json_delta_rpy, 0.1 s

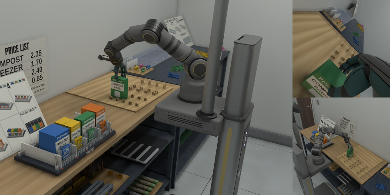R 516 -86 125, 0 0 -100, -7 -100 0, 37, tips 13 13 105, 18 62 105, 3 63 105. Base. Camera -425 1555 757, 40 -84 -36, -89 -45 6

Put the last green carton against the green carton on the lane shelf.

{"arm": {"grip": 0.24, "thumb": {"thumb_x": 1.0, "thumb_y": 7.1, "thumb_z": -2.2}, "index": {"index_x": 0.0, "index_y": -4.4, "index_z": -1.1}, "middle": {"middle_x": 0.0, "middle_y": -3.2, "middle_z": -0.1}}}
